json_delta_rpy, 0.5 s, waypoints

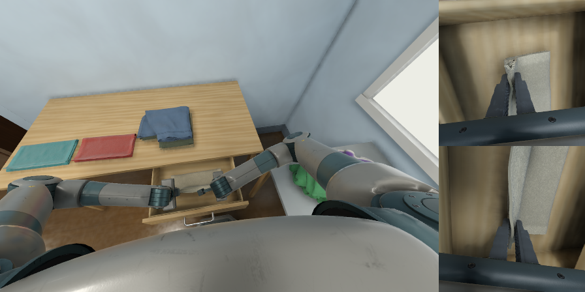R 375 -43 725, 33 0 -94, 94 1 33, 12. L 372 187 725, 33 0 -94, 94 1 33, 12. Base. Head -9 57. Camera 123 -10 1524, 53 -8 -84, -15 -99 0

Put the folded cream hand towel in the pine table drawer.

{"right": {"position": {"x": -20.8, "y": 0.1, "z": -23.8}, "rotation": {"roll": 0.4, "pitch": 4.1, "yaw": 0.0}, "grip": 0.05}, "left": {"position": {"x": -20.3, "y": 0.7, "z": -24.1}, "rotation": {"roll": -0.3, "pitch": 4.2, "yaw": 0.0}, "grip": 0.06}, "base": {"forward": -0.1, "left": 0.0, "turn_left": 0.0}}
